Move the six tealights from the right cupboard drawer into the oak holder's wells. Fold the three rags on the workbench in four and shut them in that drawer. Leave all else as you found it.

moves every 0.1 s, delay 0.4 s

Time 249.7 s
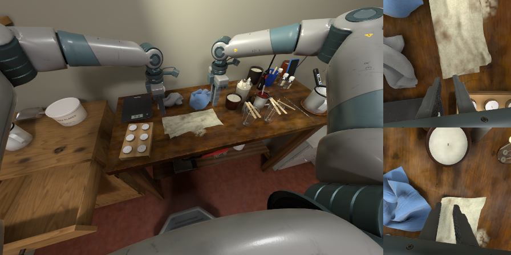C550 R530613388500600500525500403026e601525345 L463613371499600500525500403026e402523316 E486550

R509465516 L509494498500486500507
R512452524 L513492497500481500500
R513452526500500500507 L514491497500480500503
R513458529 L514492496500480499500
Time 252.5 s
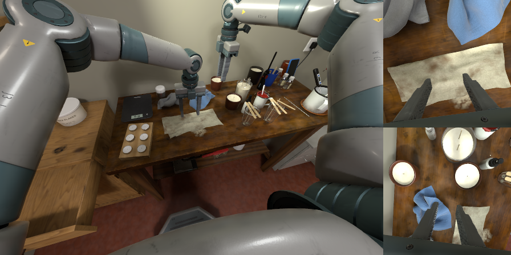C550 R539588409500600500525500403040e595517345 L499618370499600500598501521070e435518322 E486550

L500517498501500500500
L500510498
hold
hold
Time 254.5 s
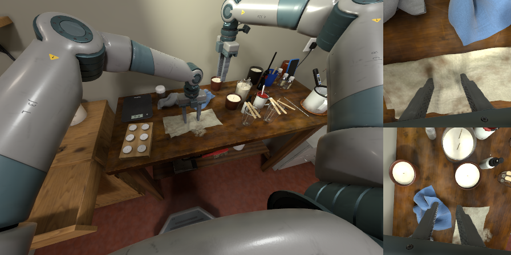C550 R538588409500600500525500403040e595517345 L500629370500600500597500526060e438525325 E486550

hold
L499502498500500501491
hold
hold
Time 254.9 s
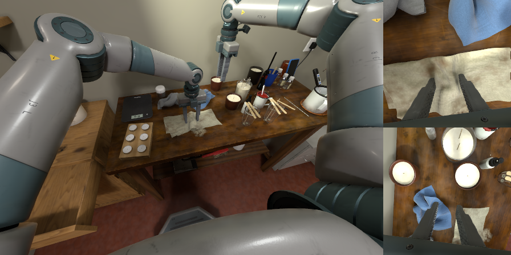C550 R538588409500600500525500403040e595517345 L500629370500600500597500526053e438525325 E486550

L499502498
L499502498500501500493
hold
hold
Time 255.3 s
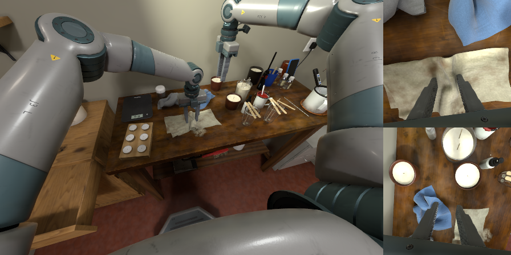C550 R538588409500600500525500403040e595517345 L500629370500600500596501526044e438525325 E486550

L499502498500500500500
L499502498500500500490
L499501498500500500490
hold
L499501498500500500503
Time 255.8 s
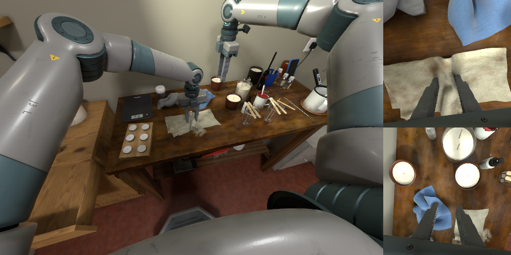C550 R538588409500600500525500403040e595517345 L500629370500600500597500526037e438525325 E486550

L499501498500500500493
L499501498500500500490
hold
hold
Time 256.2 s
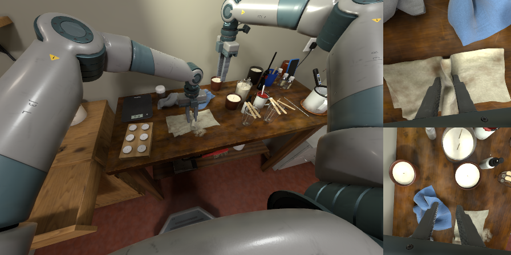C550 R538588409500600500525500403040e595517345 L500629370500600500597500526027e438525325 E486550

L499501498500500500492
hold
hold
hold
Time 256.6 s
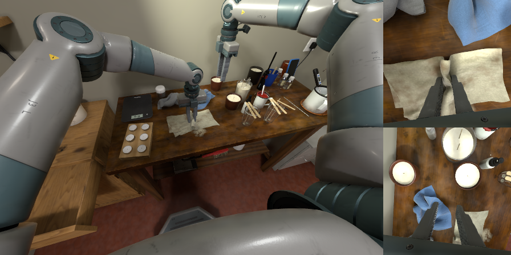C550 R538588409500600500525500403040e595517345 L500629370500600500597500526020e438525324 E486550

L499501498500500500494
L499501498500500500494
hold
hold
hold
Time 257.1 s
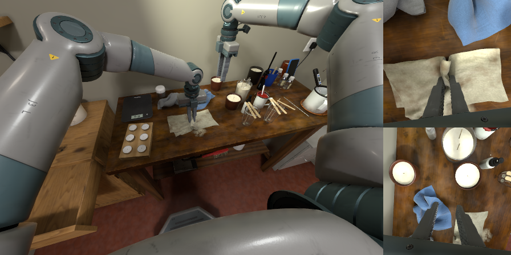C550 R538588409500600500525500403040e595517345 L500629370500600500597500526012e438525324 E486550

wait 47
L499496498
L499492498
L499488499
L499485499
L499484498
L499485498e502494499
L499489499e505496500
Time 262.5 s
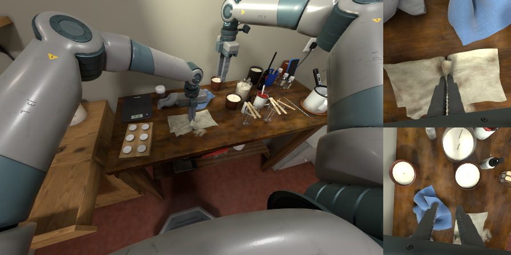C550 R538588409500600500525500403040e595517345 L500629370500600500597500526004e438524324 E486550

hold
hold
L499499499500500500500
hold
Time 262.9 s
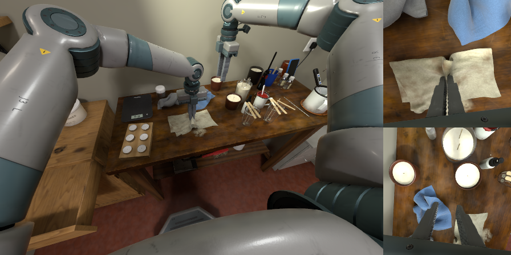C550 R538588409500600500525500403040e595517345 L500624370500600500597500526004e437522323 E486550

hold
L499485498
L499471498
L500459498
L500456498
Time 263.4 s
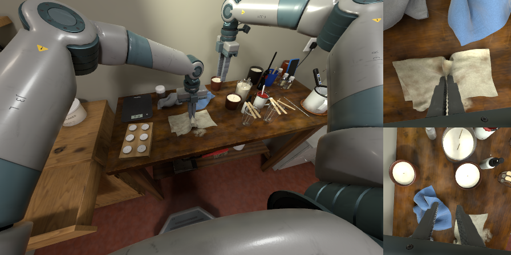C550 R538588409500600500525500403040e595517345 L500623370500600500597500526004e438520323 E486550

L499457496e500480493
L498457495e499479492
L494459491e495478491
L492461488e491478490
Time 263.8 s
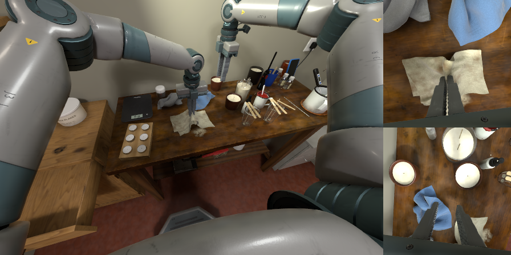C550 R538588409500600500525500403040e595517345 L500616370500600500597500526004e436517322 E486550

L489463484
L487464482
L486465481499501500500
L487466482
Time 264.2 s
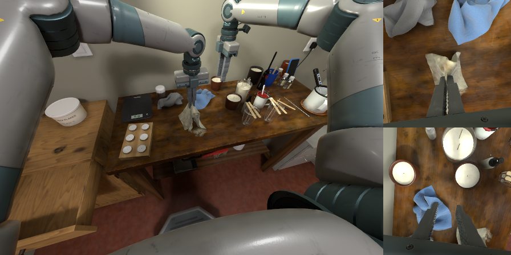C550 R538588409500600500525500403040e595517345 L500601369500600500597500526004e435508319 E486550

L491476486
hold
hold
hold
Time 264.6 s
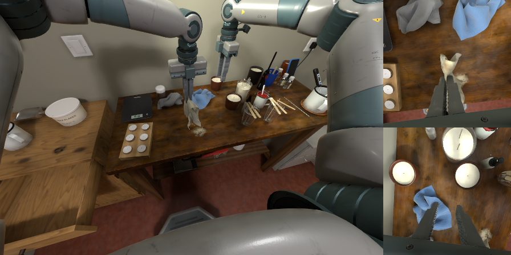C550 R538588409500600500525500403040e595517345 L496589364500600500597500526004e430500314 E486550

hold
hold
hold
hold
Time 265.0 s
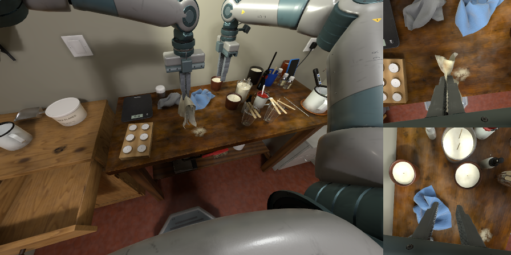C550 R538588409500600500525500403040e595517345 L494583361500600500597500525004e427496312 E486550

hold
hold
hold
hold
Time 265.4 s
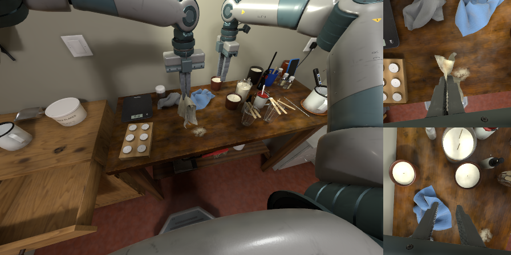C550 R538588409500600500525500403040e595517345 L494583361500600499597500525004e427496312 E486550

hold
hold
hold
hold
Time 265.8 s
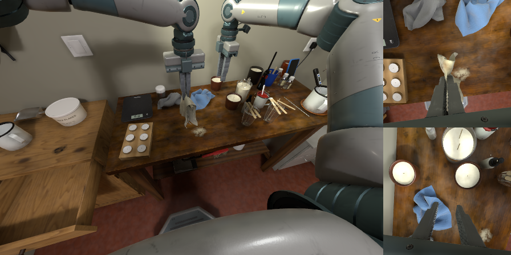C550 R538588409500600500525500403040e595517345 L494583361500600499597500525004e427496312 E486550

hold
hold
hold
hold
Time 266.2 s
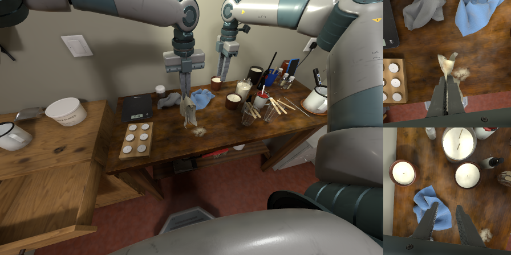C550 R538588409500600500525500403040e595517345 L494584361500600499597500525004e427496312 E486550

hold
hold
hold
hold
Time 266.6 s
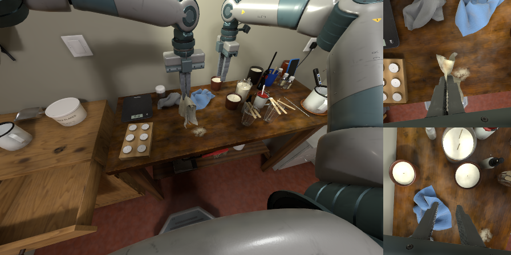C550 R538588409500600500525500403040e595517345 L494584361500600499597500525004e427496312 E486550

hold
hold
hold
hold
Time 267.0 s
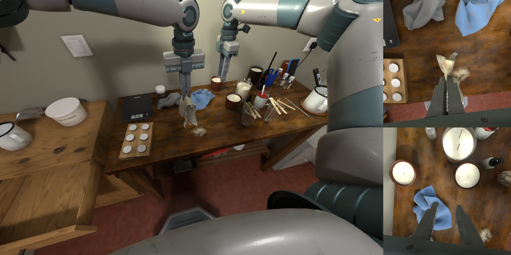C550 R538588409500600500525500403040e595517345 L494583361500600499597500525004e427496312 E486550

hold
hold
hold
hold
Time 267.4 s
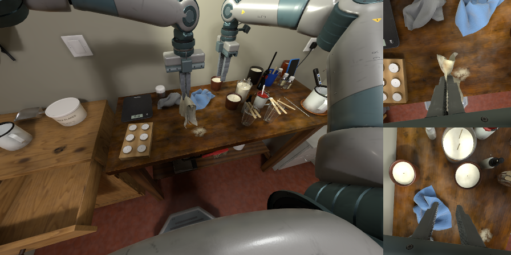C550 R538588409500600500525500403040e595517345 L494583361500600499597500525004e427496312 E486550

L483498487e486493494
L467498476
L454498466
L450499462
L450499462500500500500e452490476
L451499463e454490474
L452499464
L452498463
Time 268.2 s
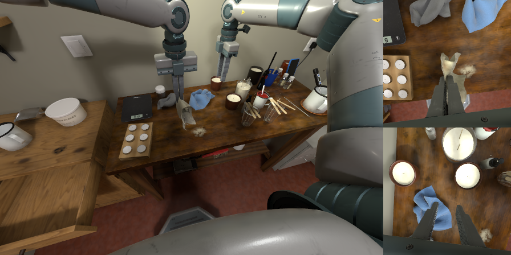C550 R538589409500600500525500403040e595517345 L486584355500600500597500525004e418493308 E486550

L451499463
L450499463e454499468
L450499463
L451499463
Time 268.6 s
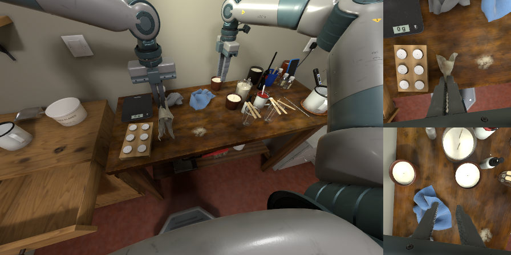C550 R539588409500600500525500403040e595517345 L470583343500600500597500525004e401489299 E486550

L451500463
L451500464e457508460
L450501465e458510458
L448502467e458514456
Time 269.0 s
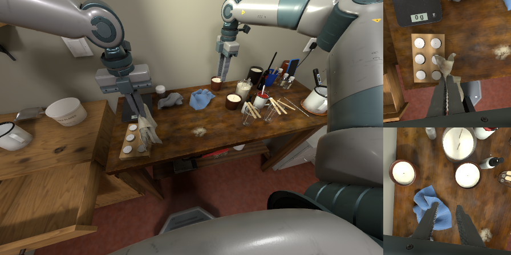C550 R539588409500600500525500403040e595517345 L453583331500600500597500525004e385488287 E486550

L448504469e458519455
L447505469e460522453
L447506470e461527452
L448505470e459539452
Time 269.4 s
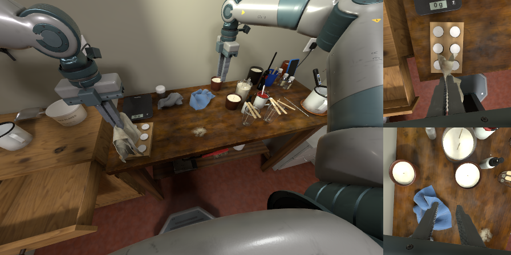C550 R539589410500600500525500403040e595517345 L437584319500600500597500525004e370490273 E486550

L448505470e461544451
L447506469e466544449
L447506470e470546448
L447505470e474549448
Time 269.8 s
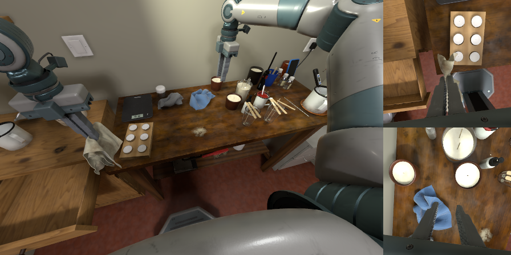C550 R539588410500600500525500403040e595517345 L419585309500600500597500525004e355497256 E486550

L448505470
L448505470
L447506471
L447507472
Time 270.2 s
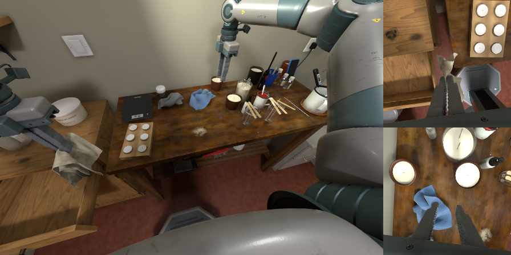C550 R539588410500600500525500403040e595517345 L401587300501600500597499525004e343512238 E486550

L447510474
L448513475
L448516477
L448517479
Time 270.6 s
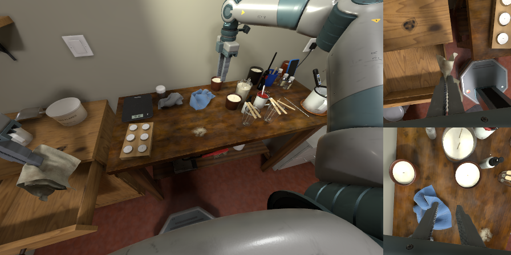C550 R539588410500600500525500403040e595517346 L383590290501600500597499525004e336530219 E486550

L447518480
L447518480
L447518479
L447518479
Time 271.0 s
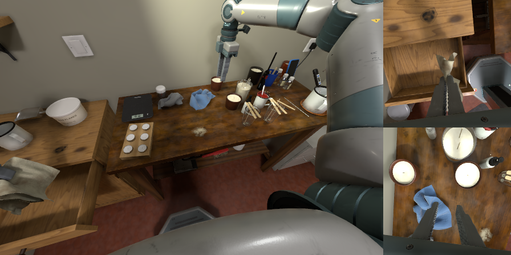C550 R539588410500600500525500403040e595517346 L366594282501600500597499525004e336545204 E486550

L447517480
L448518480
L450519481
L453520482
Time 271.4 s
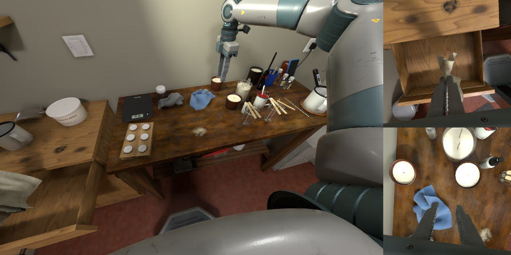C550 R539588410500600500525500403040e595518346 L348601275501600500597499525004e338556193 E486550

L461523486
L470528490
L478532493
L483533494e502504496
